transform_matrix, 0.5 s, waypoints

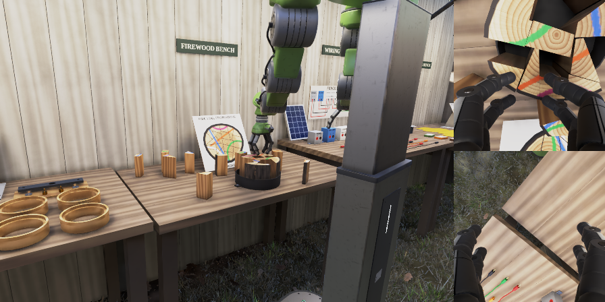R 276 -569 252, 0 0 -100, 81 58 0, 126, tips 18 -74 147, 18 74 147, -18 74 147, -18 -74 147. L 492 -168 134, -3 1 -100, 26 97 0, 38, tips 18 27 147, 18 -27 147, -18 -28 147, -18 27 146. Base. Camera -432 888 484, 72 -65 -25, -66 -75 2
right matrix: -0.582 0.813 -0.004 0.276 0.813 0.582 0.004 -0.569 0.005 -0.001 -1.000 0.252; gripper: 0.126; thumb: 0.018 -0.074 0.147; index: 0.018 0.074 0.147; middle: -0.018 0.074 0.147; ring: -0.018 -0.074 0.147
left matrix: -0.966 0.258 -0.025 0.492 0.258 0.966 0.006 -0.168 0.026 -0.001 -1.000 0.134; gripper: 0.038; thumb: 0.018 0.027 0.147; index: 0.018 -0.027 0.147; middle: -0.018 -0.028 0.147; ring: -0.018 0.027 0.146
base: 0.000 0.000 0.000

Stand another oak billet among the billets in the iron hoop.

right matrix: -0.610 0.792 -0.005 0.281 0.792 0.610 0.005 -0.564 0.007 -0.001 -1.000 0.246; gripper: 0.120; thumb: 0.018 -0.066 0.147; index: 0.018 0.066 0.147; middle: -0.018 0.066 0.147; ring: -0.018 -0.066 0.147
left matrix: -0.963 0.268 -0.025 0.492 0.268 0.963 0.001 -0.166 0.024 -0.005 -1.000 0.148; gripper: 0.043; thumb: 0.018 0.029 0.147; index: 0.018 -0.029 0.146; middle: -0.018 -0.029 0.147; ring: -0.018 0.029 0.146
